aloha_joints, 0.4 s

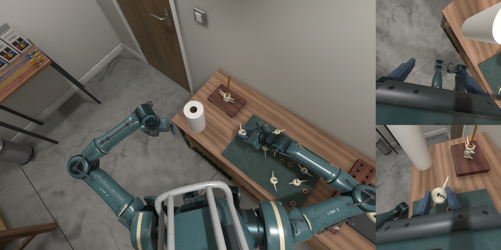R joints 74 74 -80 126 -96 40 0, 451 -176 137, 47 59 -66, 78 -62 0, 36. L joints 118 50 -98 106 111 -98 57, 418 214 252, 0 0 -100, 0 -100 0, 110. Torso joints 250. Base. Camera 146 -31 1032, 36 14 -92, 3 -99 -14
[2.066, 0.865, -1.707, 1.855, 1.946, -1.714, 0.995, 1.00, 1.291, 1.289, -1.388, 2.194, -1.682, 0.695, 0.001, 0.33, 0.250, 0.000, 0.000, 0.000]

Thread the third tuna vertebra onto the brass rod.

[2.066, 0.865, -1.707, 1.855, 1.946, -1.714, 0.994, 1.00, 1.389, 1.240, -1.392, 2.255, -2.017, 0.848, 0.562, 0.28, 0.250, 0.000, 0.000, 0.000]
